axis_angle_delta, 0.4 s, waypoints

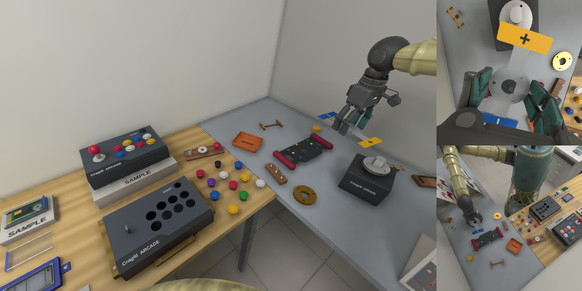R 801 -207 194, 2 1 -100, -68 73 0, 73. Base. Camera 130 28 575, 71 26 -65, 34 -94 0

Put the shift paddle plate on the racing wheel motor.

position: -7.7 -10.1 -1.8; rotation: -0.02 0.02 1.00 24.7; gripper: 6.5
